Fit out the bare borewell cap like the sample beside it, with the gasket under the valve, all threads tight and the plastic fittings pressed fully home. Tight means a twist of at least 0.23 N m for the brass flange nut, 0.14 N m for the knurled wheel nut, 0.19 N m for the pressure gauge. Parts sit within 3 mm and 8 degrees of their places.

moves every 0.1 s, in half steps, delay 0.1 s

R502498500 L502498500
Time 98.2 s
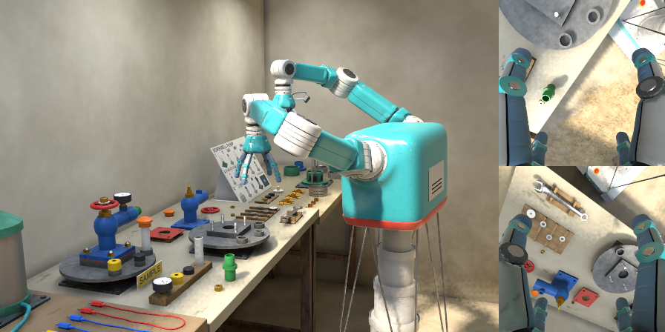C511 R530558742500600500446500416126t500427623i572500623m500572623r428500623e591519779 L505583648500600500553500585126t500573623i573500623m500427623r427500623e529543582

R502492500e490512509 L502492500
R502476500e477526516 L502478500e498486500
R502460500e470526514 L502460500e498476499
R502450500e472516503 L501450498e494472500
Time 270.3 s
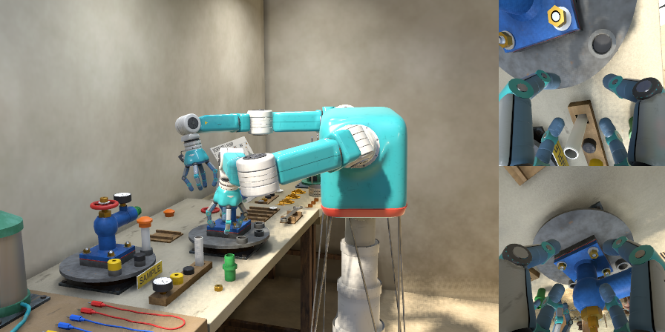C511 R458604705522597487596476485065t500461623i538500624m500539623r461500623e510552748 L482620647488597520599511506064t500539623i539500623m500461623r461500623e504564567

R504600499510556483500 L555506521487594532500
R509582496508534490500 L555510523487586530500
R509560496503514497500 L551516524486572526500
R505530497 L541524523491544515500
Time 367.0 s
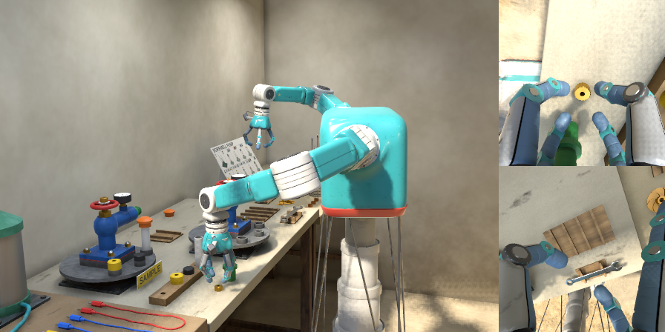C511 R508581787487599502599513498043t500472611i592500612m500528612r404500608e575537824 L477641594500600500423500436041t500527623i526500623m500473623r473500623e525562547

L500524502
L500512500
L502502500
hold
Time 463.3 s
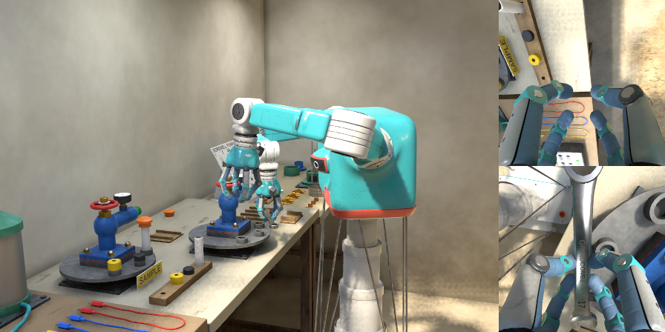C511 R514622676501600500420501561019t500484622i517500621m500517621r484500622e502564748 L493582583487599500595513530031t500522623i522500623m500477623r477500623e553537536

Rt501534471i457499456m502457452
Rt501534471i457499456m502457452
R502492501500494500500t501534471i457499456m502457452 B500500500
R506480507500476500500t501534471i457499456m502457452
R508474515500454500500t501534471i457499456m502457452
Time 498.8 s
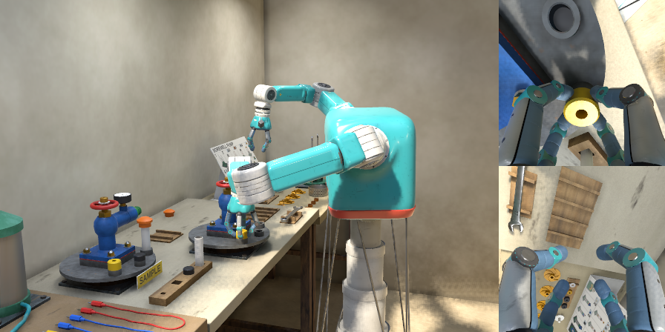C511 R508581780486599502433489573046t500470623i530500623m500530623r470500623e575534820 L492631657501600503599500488029t500521622i521500622m500479622r479500621e501573585

L498488500
L498474500
L493464498
L488458493
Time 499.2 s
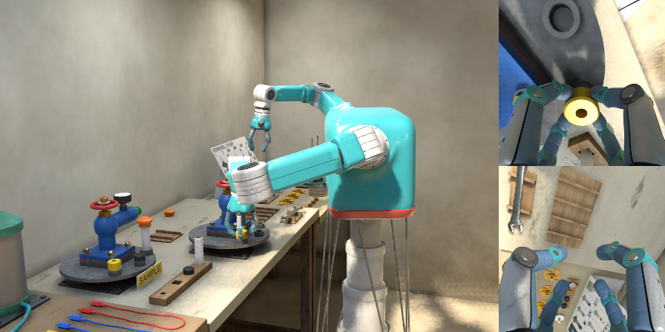C511 R507581780486599502433489573046t500470623i530500623m500530623r470500623e575534820 L492631657501600503599499488029t500521622i521500622m500479622r479500621e501573585

L482472486
L480484484t500481490i472500483m500528484r527500485
L487490489t500483491i474500485m500525486r524500487
L497496495
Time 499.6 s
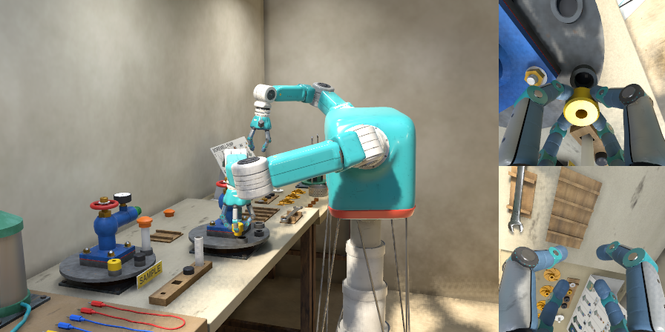C511 R508581780486599502433489573046t500470623i530500623m500530623r470500623e575533820 L488625655501600503599500488029t500521622i521500622m500479622r479500621e501569582

Lm500526486
hold
L504498501
L515500509500500498500
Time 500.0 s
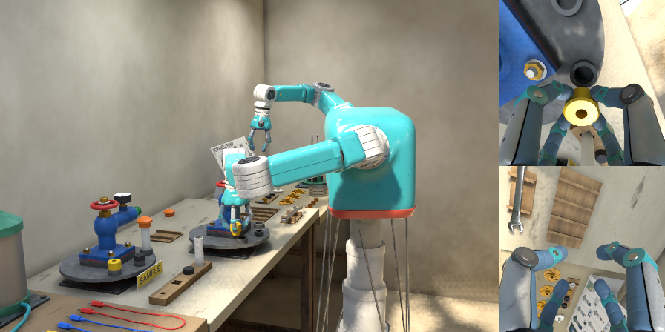C511 R508581780486599502433489573046t500470623i530500623m500530623r470500623e575533820 L488624654500600503599500488029t500521622i521500622m500478622r479500621e501569582

L525504516
L522508515
L515510509
L509508502
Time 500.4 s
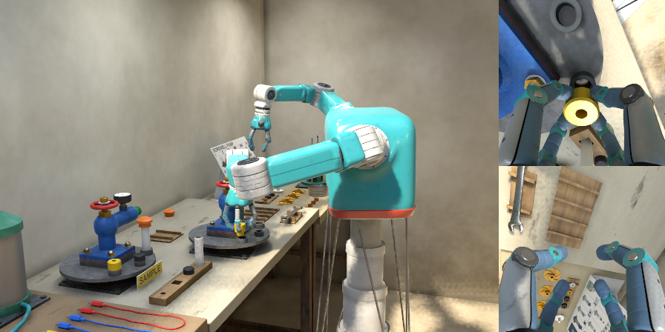C511 R508581780486599502433489573046t500470623i530500623m500530623r470500623e575533820 L492626657501600503599499488029t500521622i521500622m500478622r479500621e501571584

L504506501
L500506500
L500508500
L502512500
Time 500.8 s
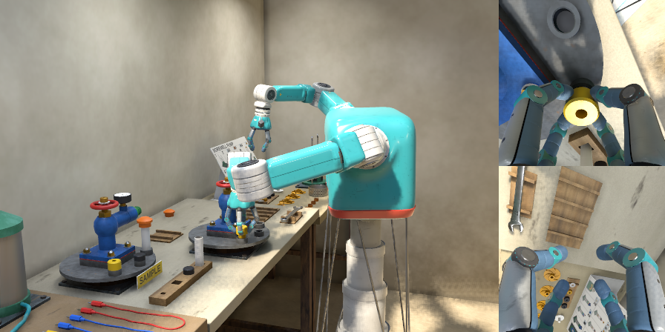C511 R508581780486599502433489573046t500470623i530500623m500530623r470500623e575533820 L492628657501600503599499488029t500521622i521500622m500478622r479500621e501571584

L502514500
L502516500
L502518500
L502518500t500481491i473500484m500528484r526500486
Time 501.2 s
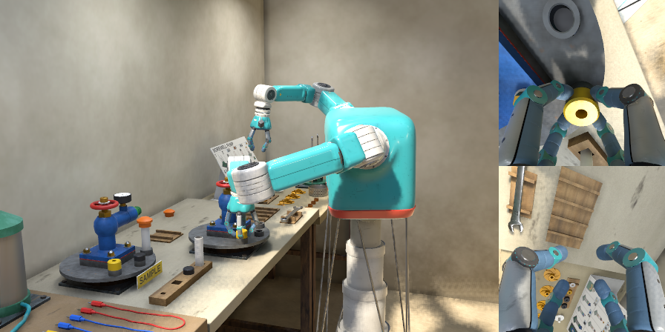C511 R508581780486599502433489573046t500470623i530500623m500530623r470500623e575533820 L492631657501600503599499488029t500521622i521500622m500478622r479500621e501573584

L502522500t500479489i470500481m500531481r529500483
L502522500t500477487i467500478m500533478r532500480
L502524500t500475486i466500477m500534477r533500478
hold
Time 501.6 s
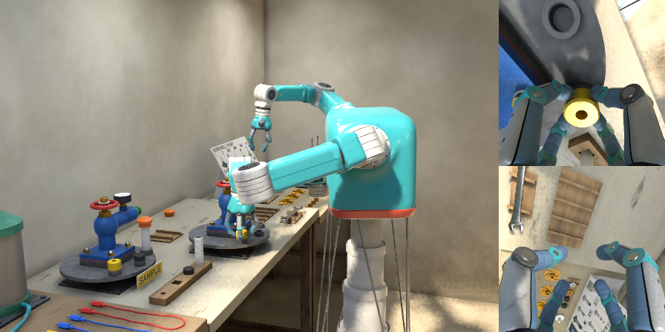C511 R508581780486599502433489573046t500470623i530500623m500530623r470500623e575533820 L492631657501600503599500488029t500521622i521500622m500479622r479500621e501573585

hold
L502518500
L502514500
L502510500
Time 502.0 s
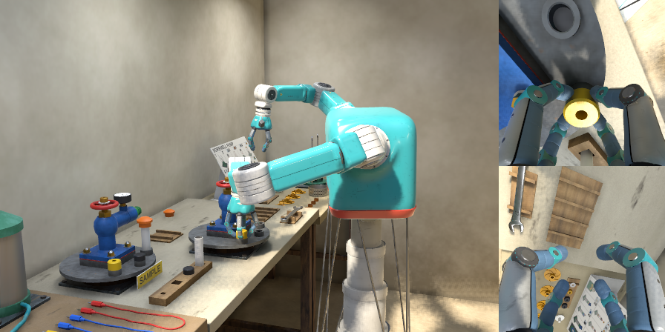C511 R508581780486599502433489573046t500470623i530500623m500530623r470500623e575534820 L492631657501600503599500488029t500521622i521500622m500479621r479500621e501573584

L502508500
L502506500500500498500
hold
hold
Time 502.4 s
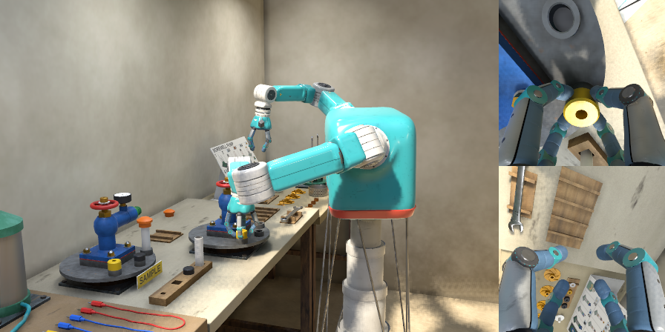C511 R508581780486599502433489573046t500470623i530500623m500530623r470500623e575534820 L492631657501600503599499488029t500521622i521500622m500479621r479500621e501573585

L502500500
L502494500
L502494500
L502494500t500478487i468500479m500532480r530500481
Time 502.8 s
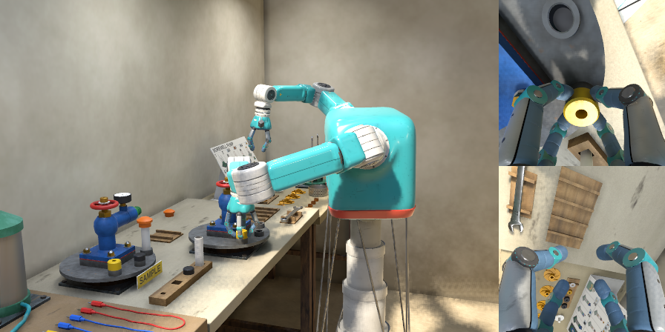C511 R508581780486599502433489573046t500470623i530500623m500530623r470500623e575534820 L492631657502600503599499488029t500521622i521500622m500479622r479500621e501573585

Lt500477486i467500478m500533479r532500480
Lt500476485i465500476m500534477r533500478
hold
hold
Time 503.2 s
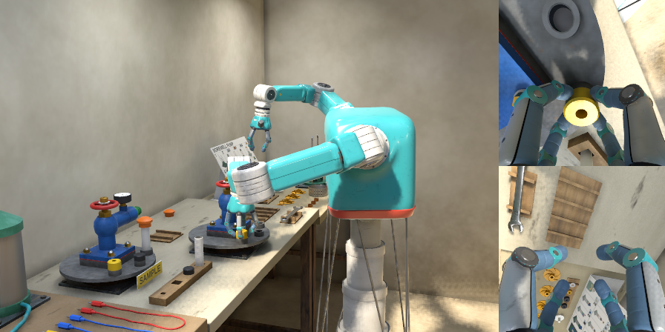C511 R508581780486599502433489573046t500470623i530500623m500530623r470500623e575533820 L492631657502600503599499488029t500521622i521500622m500479622r479500621e501573585

Lt500487494i480500490m500520491r519500491
Lt500501500i499500500m500501500r501500500
Lt500502500i501500500m500499500r499500500
Lt500502500i502500500m500498500r498500500
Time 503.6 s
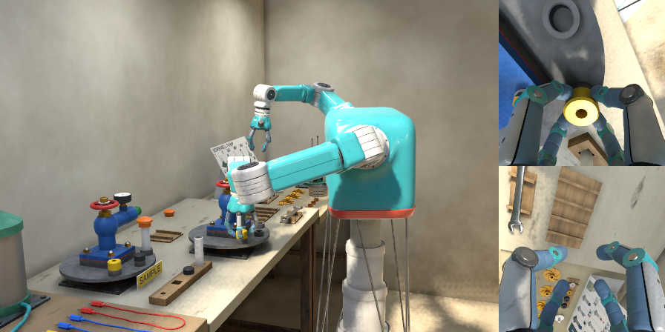C511 R508581780486599502433489573046t500470623i530500623m500530623r470500623e575533820 L492631657502600503599499488030t500522622i522500623m500478622r478500622e501573585

Lt500503500i503500500m500497500r497500500
Lt500508500i509500500m500492500r492500500
Lt500509501i509500500m500491500r491500501
hold
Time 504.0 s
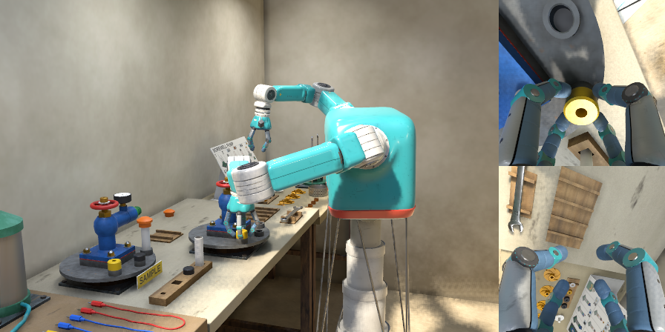C511 R508581780486599502433489573046t500470623i530500623m500530623r470500623e575533820 L492630657502600503599499488039t500526622i526500623m500474623r474500622e501573585

Li504500500
Lt500502500
hold
Lr499500500
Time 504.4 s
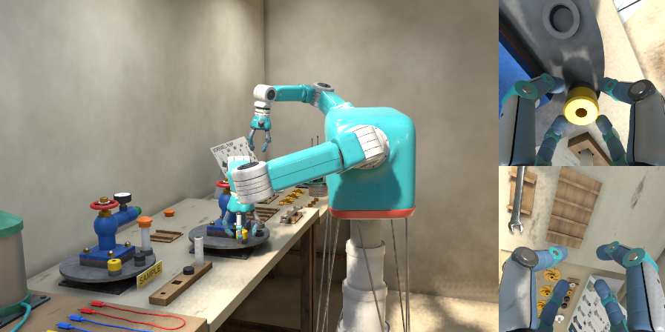C511 R508581780486599502433489573046t500470623i530500623m500530623r470500623e575533820 L492630657502600503599499488053t500533623i533500623m500467623r467500623e501573585

hold
hold
L502484500
L502462500
L502458500
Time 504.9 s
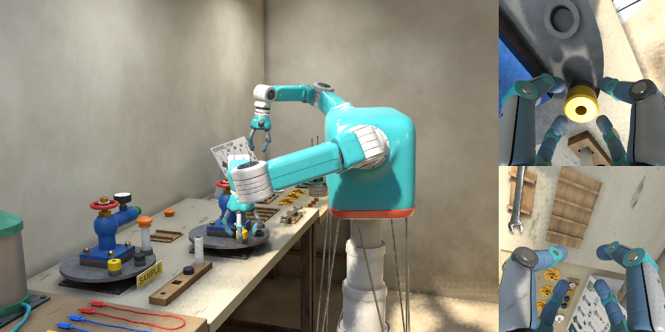C511 R508581780486599502433489573046t500470623i530500623m500530623r470500623e575534820 L492628657502600503599499488054t500534623i533500623m500467623r467500623e501572584

hold
hold
L500498500
hold
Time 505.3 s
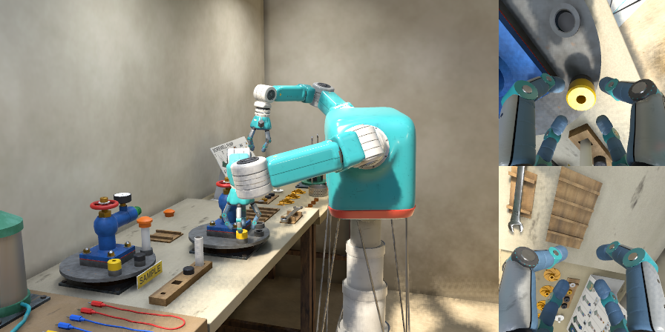C511 R508581780486599502433489573046t500470623i530500623m500530623r470500623e575533820 L492625657502600503599499488054t500534623i533500623m500467623r467500623e501569584

L494488493
L483472480
L465464457498500500500
L444470432
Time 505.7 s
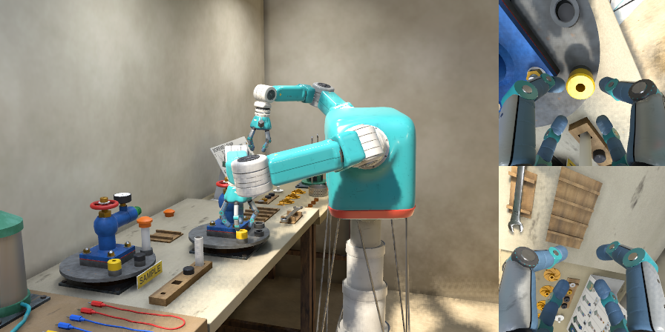C511 R508581780486599502433489573046t500470623i530500623m500530623r470500623e575533820 L489621654502600503599498488054t500534623i533500623m500467623r467500623e501568583

L427478415498498500500
L421486408
L421492408499498502500
L421496408
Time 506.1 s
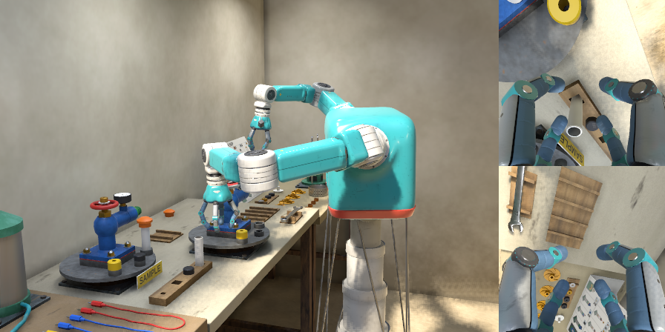C511 R508581780486599502433489573046t500470623i530500623m500530623r470500623e575533820 L474617636502600502599498489054t500534623i533500623m500467623r467500623e505563572

L424504412
L430514419498498500500
L445532437
L468552463
